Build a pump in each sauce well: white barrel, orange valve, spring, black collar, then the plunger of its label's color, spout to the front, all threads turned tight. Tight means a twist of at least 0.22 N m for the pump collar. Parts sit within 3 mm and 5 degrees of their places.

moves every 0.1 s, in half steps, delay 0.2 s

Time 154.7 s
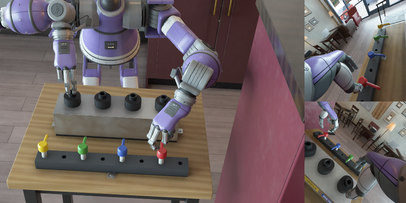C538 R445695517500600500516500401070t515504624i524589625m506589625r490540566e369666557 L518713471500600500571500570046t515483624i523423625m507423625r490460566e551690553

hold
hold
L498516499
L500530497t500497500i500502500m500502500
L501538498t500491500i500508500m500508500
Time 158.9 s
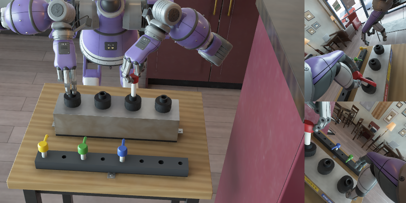C538 R445696517500600500516500401070t515504624i524589625m506589625r490540566e369666557 L495687516496600499570504572023t515472624i524434625m507434625r490457555e565687561

L500528500
hold
Lt501487497i499506498
Lt501486496i498507498m500507497
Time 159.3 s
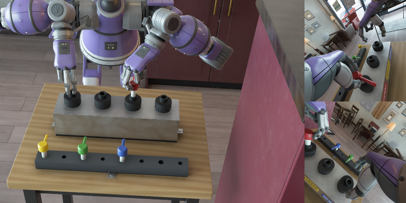C538 R445696517500600500516500401070t515504624i524589625m506589625r490540566e369666557 L495693516496600499570504572023t515472624i524434625m507434625r490457555e566690563

R498498499 Lt501489497i499505498m500506498
R488488499 L500504500t500496500i500502500m500502500
R473478500 L500502500t500501500i501499500m500499500
R449478502e460500538 Lt500501500i500498500m500498500
R426484503 Lt500501500i500497500m500498500
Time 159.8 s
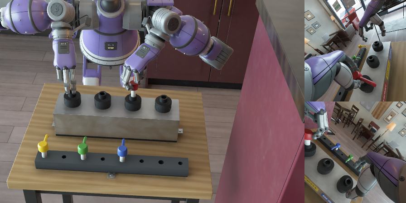C538 R443694517500600500516500401070t515504624i524589625m506589625r490540566e367666559 L495693516496600499570504572024t515473624i524434625m507434625r490457555e566690563

R416492503 Lt500502500i500497500m500497500
R418500504 L500496500t500506500i500495500m500494500r500501502
R436506503 L500474500t500509500i500492500m500491500r500501505
R457510501 L499456492r500501505
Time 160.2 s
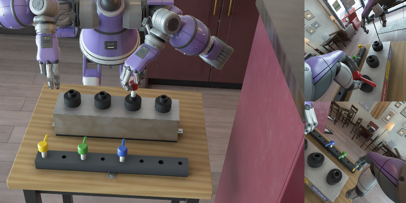C538 R428691517500600500516500401070t515504624i524589625m506589625r490540566e357670570 L495693516496600499570504572029t515475624i524431625m507431625r490457556e566690563

R480508500 L492458460r500501505
R493504500500500500500 L489470423r500501505
L485490402500502497500r500501504
L483506394r500501503
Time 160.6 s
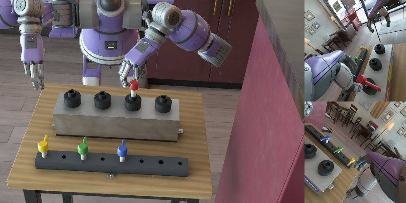C538 R420693518500600500516500401070t515504624i524589625m506589625r490540566e353672574 L494686511496600499570504572045t515483624i524423625m507423625r490458562e560684558

L482522395500502497500r500501502
L485534398
L486552408498500496500
L489568417498500496500
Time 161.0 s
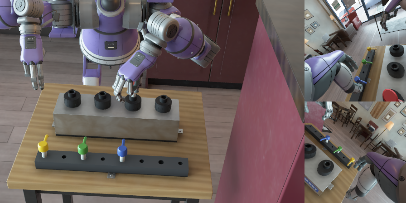C538 R420693517500600500516500401070t515504624i524589625m506589625r490540566e353672574 L491688489497600501571502571046t515484624i524423625m507423625r490460566e547682551

L492584437
L495590456498502499500
L498582476e497536500
L498562489498500499500
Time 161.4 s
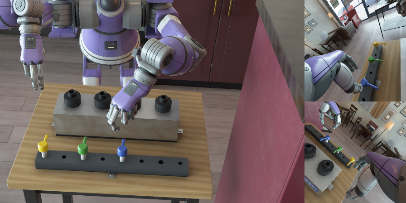C538 R420693517500600500516500401070t515504624i524589625m506589625r490540566e353672574 L489705473499600501571500570046t515484624i524423625m507423625r490460566e538686548

L500534497
hold
hold
hold
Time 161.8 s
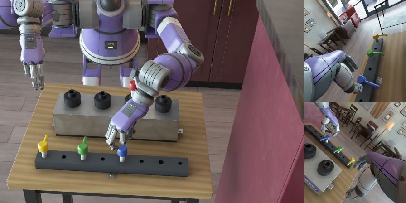C538 R420693517500600500516500401070t515504624i524589625m506589625r490540566e353672574 L488713471500600500572500570046t515484624i524423625m507423625r490460566e539690548

L500514500
L500530497t500497500i499502500m500503500
L500538497t500491500i499508500m500508500
L498536499t500488500i500512500m500512500
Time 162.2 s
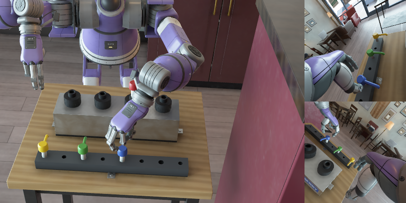C538 R420693517500600500516500401070t515504624i524589625m506589625r490540566e353672574 L488715471500600500571500570046t515484624i524423625m507423625r490460566e539692548

L499526502t500489500i500511500m500512500
L500516500t500498500i500502500m500502500
L500506500t501495499i499501500m500501499r500500499
Lt501488497i499503499m499503498r500500497
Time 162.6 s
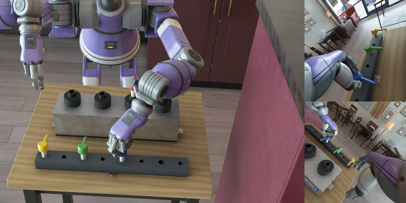C538 R420693517500600500516500401070t515504624i524589625m506589625r490540566e353672574 L488721471500600500571500570025t515474625i524434625m507434626r490460566e539695549

Lt502483495i499507498m499507497
Lt501485496r500500497
Lt501484495i499509497m500509497r500500497
L500496500t501485496i499509498
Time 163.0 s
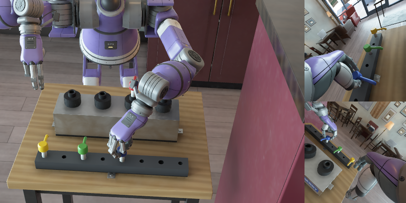C538 R420693517500600500516500401070t515504624i524589625m506589625r490540566e353672574 L488722471500600500571500570023t515471624i523433625m506433625r490460563e539695549

L500476500r500500497
L500450500r500499497
L498424503
L492406507
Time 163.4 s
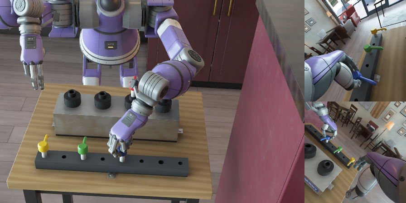C538 R420693517500600500516500401070t515504624i524589625m506589625r490540566e353672574 L488719471500600500571500570023t515472624i524434625m506434625r490460560e539693548

L484400515r500499498
L473404530e493446500
L460416545e498458503
L449430557r500499499e496470502
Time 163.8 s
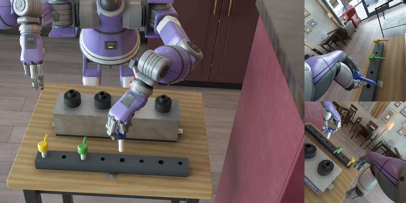C538 R420693517500600500516500401070t515504624i524589625m506589625r490540566e353672574 L486700473500600500571500570023t515472624i524434625m506434625r490458557e536682547

L439444567e494480501
L435458572500502500500e493488500
L430468575e493486500
L430480575e488492499
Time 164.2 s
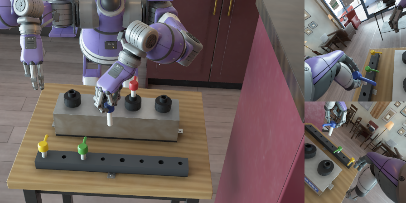C538 R420693517500600500516500401070t515504624i524589625m506589625r490540566e353672574 L475686486500600500571500570023t515472624i524434625m506434625r490457556e535677547

L428486579
L429490577
L428498579
L434500573
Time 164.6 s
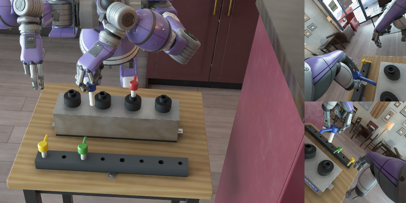C538 R420693517500600500516500401070t515504624i524589625m506589625r490540566e353672574 L459681502500600499572501569023t515472624i524434625m506434625r490457556e531675547

L446506560
L461510543499502502500
L480510520
hold
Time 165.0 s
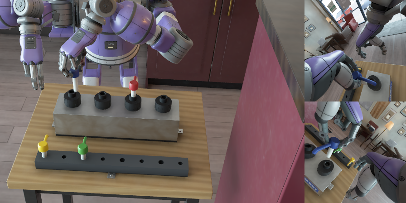C538 R420693517500600500516500401070t515504624i524589625m506589625r490540566e353672574 L447682516500600499572501569023t515472624i524434625m506434625r490457556e526675546

L500500500502500501500
hold
L501500498
L500510497503500502500
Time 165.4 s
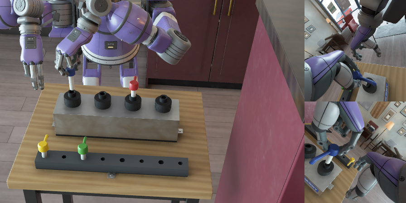C538 R420693517500600500516500401070t515504624i524589625m506589625r490540566e353672574 L445683518499600499572502569023t515472624i524434625m506434625r490457556e526675546

L500520497505500504500
L501528498t500484495m500508498
L501532498
L500536500
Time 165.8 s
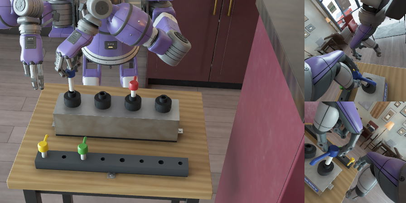C538 R420693517500600500516500401070t515504624i524589625m506589625r490540566e353672574 L445686517497600501572501569023t515472624i524434625m506434625r490457556e526678545

L500538500
L500526500
L500510500
hold
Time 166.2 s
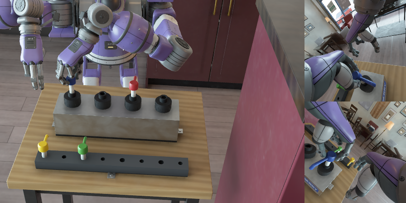C538 R420693517500600500516500401070t515504624i524589625m506589625r490540566e353672574 L445693517497600501572501569023t514472624i524434625m506433625r490457556e528683545

hold
L500500500500494500500e504492501
L500498500500490500500
L500498500500492500500t503485496
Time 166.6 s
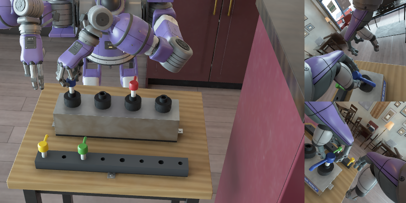C538 R420693517500600500516500401070t515504624i524589625m506589625r490540566e353672574 L445693517497600501571502570023t513472624i524434625m506433625r490457556e528682545

hold
L500502500
L500504500
hold
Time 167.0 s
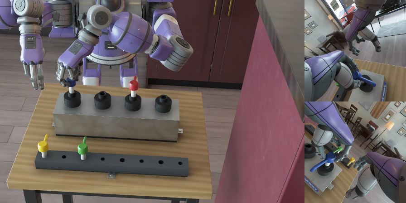C538 R420693517500600500516500401070t515504624i524589625m506589625r490540566e353672574 L445693517497600501569502573023t514472624i524434625m506434625r490457556e528682545

hold
R504492478500494500500t500507500i500494500m501494500 L500502500t501492498i499504499m500504499
R507484453500486500500t500513500i500488500m501489500 Lt499500500i500501500m500501500
R514488423501474498500t500506500i500497500m500498500 Lt500501500i500499500m500499500
R517498406500466500500t501517499i499492500m500493499r500500498e533494455 Lt500501500i500498500m500498500
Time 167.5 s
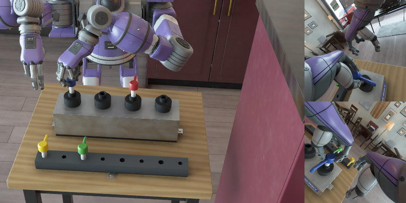C538 R420691514500600500519500402064t515507624i524586625m506586625r490540566e355672572 L445693517497600501569502573023t514472624i524434625m506434625r490457556e528682546

R521510394500460500500t500502500i500497500m500496500r501500500e537500450 Lt500501500i500497500m500497500
R520516391498458499500t500506500i500495500m500495500e547504443 L500496500t500502500i500497500m500497500
R519532395498456499500t501517496i499489498m500489498r500500498e548514444 L500474500t501508500i500492500m500492500r500501504
R518550401497456500500t500498500i500499500m500499500r500500501e552524442 L508454499t501509500i500492500m500492500r500502506
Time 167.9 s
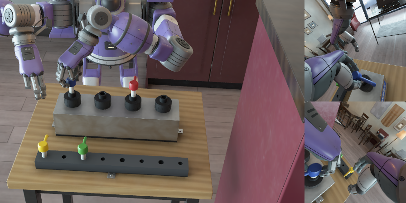C538 R424691495500600501543501410044t515519624i523578625m507578625r490540565e363671561 L445693517497600501569502573028t514474624i524431625m506431626r490457556e528681546

R515566419496458499500e544528453 L544448497500500500500r500503507
R512582439498464499500 L586466498r500501505
R509574464498474499500 L607478496500500497500r500500504
R505560484497484500500i500501500 L614486497e586504525
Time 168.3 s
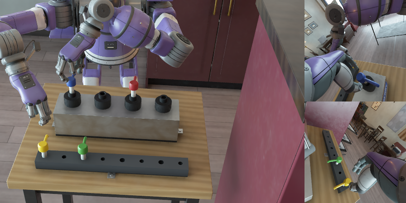C538 R428703476500600501568500427042t515519624i523576625m507576625r490540566e373677551 L451685517497600501569501573045t515483624i524423625m506423626r490460562e533678547

R500534497497492500500 L611494497r500500502
R500514500500498500500 L614496497
L612500495500500497500
L610500496
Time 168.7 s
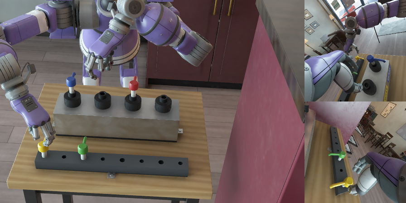C538 R428713473500600500576499435045t515517624i524577625m507577625r490540566e374681550 L475682517498600500569501573046t515484624i524423625m506422626r490460566e551681553

L611502497
L608502497
L590506496500500497500
L562510496
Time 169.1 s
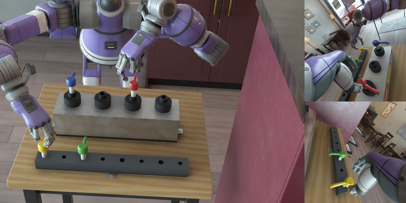C538 R428714472500600500575500434045t515517624i524577625m507577625r490540566e374681550 L498683516499600500569501573046t515484624i524423625m506422626r490460566e565685562

L531508498
hold
hold
hold
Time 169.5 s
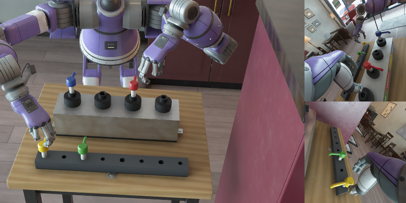C538 R429713472500600500575500434045t515517624i524577625m507577625r490540566e374681550 L510684516500600499569501573046t515484624i524423625m506422626r490460566e570686566

hold
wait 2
L500502497
hold
L500500500
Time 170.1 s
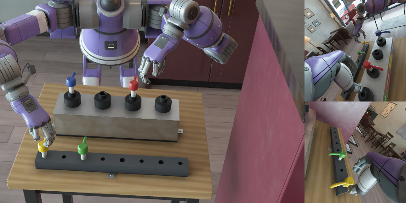C538 R429713472500600500575500434045t515517624i524577625m507577625r490540566e375681550 L510684515500600500569500573046t515484624i524423625m506422626r490460566e570686566

hold
R500502500
R500514500
R501530498t500503500i500497500m500498500
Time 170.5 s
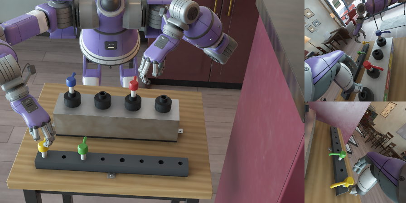C538 R429714472500600500575500434045t515517624i524577625m507577625r490540566e375681550 L510684516500600500569500573046t515484624i524423625m506422626r490460566e570686566

R500536497t500508500i500492500m500492500
R498534499t500512500i500488500m500489500
R500524500t500511500i500488500m500489500
R500514500t500509500i500495500
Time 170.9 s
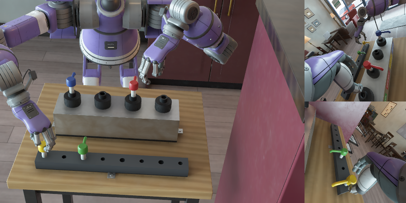C538 R429721472500600500575500434027t515526624i524568625m507568625r490540566e374684550 L510684516500600500569500573046t515484624i524423625m506422626r490460566e570686566

R500508500t500499500i500499500m499500500
Rt501506498i499497499m500499499r500500499
Rt502512496i499494498m500495498r500500497
Rt502517495i499492497m500493497
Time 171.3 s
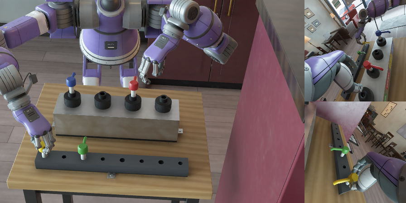C538 R429722472500600500575500434025t515526624i524566626m506566625r490540566e374685550 L510684516500600500569500573046t515484624i524423625m506422626r490460566e570686566

Rr500500497
R500496500i499490498m499492498r500500497
R500476500
R500452500r500500497
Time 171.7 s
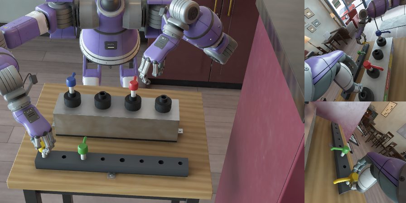C538 R429722472500600500575500434023t515528624i524565625m506566625r490541562e374685550 L510684516500600500569500573046t515484624i524423625m506422626r490460566e570686566

R503426502 L500500500
R505410506t501516496r500500497
R514402515
R524404525r500501498e507452500
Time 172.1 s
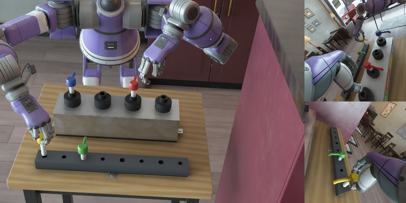C538 R429708473501600500576500434022t515527624i524565626m506565625r490541559e375680549 L510684516500600500569500573046t515484624i524423625m506422626r490460566e570686566

R538414540
R548424553
R557444561500500500500r499501499
R563456566
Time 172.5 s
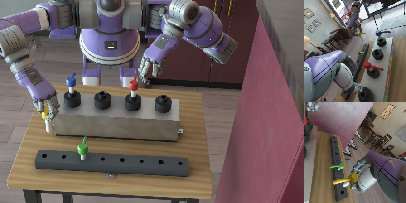C538 R436690481500600500575500434022t515527624i524565626m506565625r490541557e377671550 L510684516500600500569500573046t515484624i524423625m506422626r490460566e570686566

R567468571
R569478572500502500500e501480506
R570486573e505478504
R571490576501500498500e510478500
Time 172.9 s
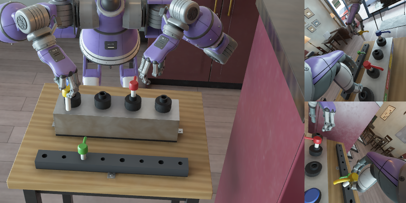C538 R450683495500600499575499434022t515527624i524565626m506565625r489542557e377666551 L510684516500600500569500573046t515484624i524423625m506422626r490460566e570686566

R569496575
R567500571
R553506556
R539510538
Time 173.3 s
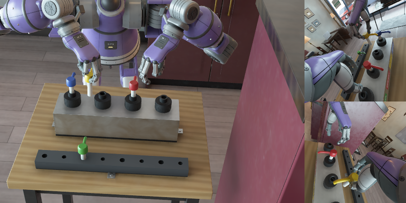C538 R464681511501600499575499434022t515527624i524565626m506565625r489542557e380662550 L510684516500600500569500573046t515484624i524423625m506422626r490460566e570686566

R519508519
R505504506
hold
R500500500
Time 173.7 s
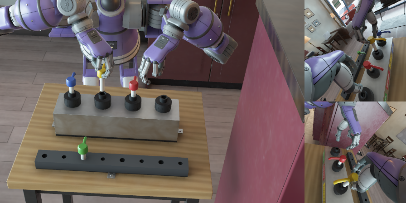C538 R469683517501600499575499434022t515527624i524565626m506565625r489542557e382662549 L510684516500600500569500573046t515484624i524423625m506422626r490460566e570686566

R500502500
R500510500500498497500
R498520499
R498526499500498497500
R498530499
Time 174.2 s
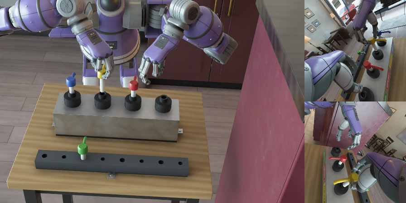C538 R469685517502600499575498434022t515527624i524565626m506565625r489542557e381663549 L510684516500600500569500573046t515484624i524423625m506422626r490460566e570686566

R500536500
R500538500e492514501
R500526500e493506502
hold
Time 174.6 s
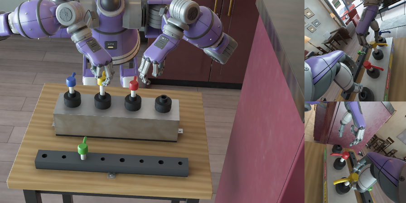C538 R469692517503600499576497435022t515527624i524565626m506565625r489542557e379667549 L510684516500600500569500573046t515484624i524423625m506422626r490460566e570686566

hold
hold
Rt501508498i499495498m500496498 L515490506500498500500
R500500500t501500500i500500501m500499500 L535478516500496500500
Rt500499500i500501500m500501500 L562476528500492500500
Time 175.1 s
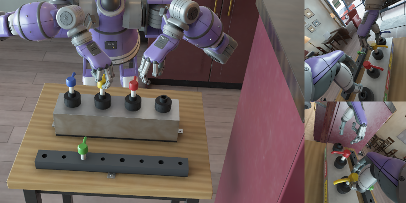C538 R469693517503600499576497435022t515527624i524565626m506565625r489542557e379667549 L510684516500600500569500573046t515484624i524423625m506422626r490460566e570686566

Rt500499500i500502500m500502500 L584484534500488500500e548494553
Rt500498500i500502499m500503500 L592492537502488501500e553500563
R500496500t500498500i500503500m500503500 L595494540503488500500e551498569
R500474500t500492500i500509500m500508500r500499503 L594498541501488498500e545500570
